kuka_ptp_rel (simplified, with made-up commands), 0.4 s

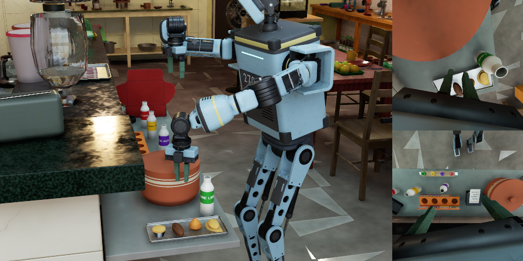R joints 100 41 -62 114 -79 115 -105, 388 -189 419, 0 1 -100, 0 100 1, 110. L joints 99 31 -112 62 -81 69 -105, 581 287 146, 0 0 -100, -71 70 0, 22. Torso joints 502. Base. Camera 1277 1821 917, -42 -85 -33, -90 44 0

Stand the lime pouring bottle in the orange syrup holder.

R: PTP_REL {A1 -0.02, A2 0.02, A3 0.00, A4 -0.02, A5 -0.02, A6 -0.01, A7 -0.05}
L: PTP_REL {A1 2.58, A2 3.79, A3 0.07, A4 6.69, A5 -1.12, A6 1.22, A7 -5.43}
L: GRIP(46.9)
